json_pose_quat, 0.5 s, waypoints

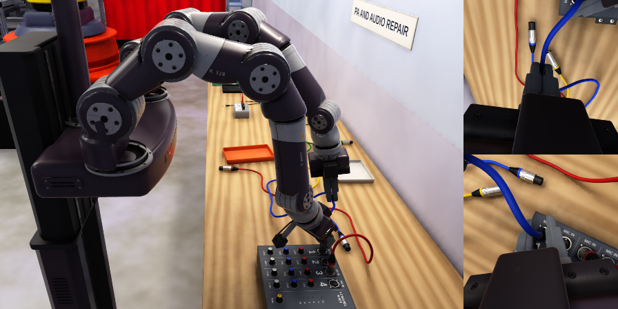R 523 -127 86, 48 34 -81, 57 -82 0, 18. L 554 -40 160, 20 -2 -98, -97 14 -20, 5. Base. Camera 249 -877 715, 5 89 -46, 100 -5 1
{"right": {"position": [0.523, -0.127, 0.086], "rotation": [0.094, -0.908, -0.281, -0.295], "gripper": 0.018}, "left": {"position": [0.554, -0.040, 0.160], "rotation": [0.071, -0.652, 0.752, -0.075], "gripper": 0.005}, "base": [0.000, 0.000, 0.000]}

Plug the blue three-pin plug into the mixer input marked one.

{"right": {"position": [0.523, -0.126, 0.070], "rotation": [0.094, -0.909, -0.281, -0.294], "gripper": 0.000}, "left": {"gripper": 0.000}, "base": [0.000, 0.000, 0.001]}
